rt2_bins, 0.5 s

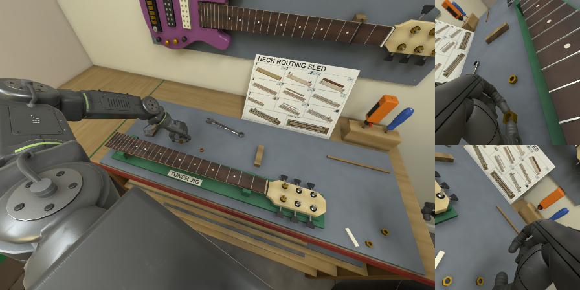R 461 -318 184, 0 0 -100, 88 48 0, 18, tips 14 18 90, 14 61 91, 5 36 62, -8 34 55, -18 33 50. L 417 423 43, 0 1 -100, -58 81 1, 6, tips 14 -25 91, 15 -50 92, 6 -37 55, -8 -34 50, -18 -33 45. Base. Head 33 52. Camera 115 42 617, 51 34 -79, 55 -84 0

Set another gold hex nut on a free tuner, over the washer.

0 128 128 128 128 128 128 196 128 128 128 128 128 128 128 128 128 128 128 128 128 128 128 139 26 143 128 128 142 255 128 128 128 128 128 128 128 127 127 128 127 127 128 127 127 128 128 128 128 128
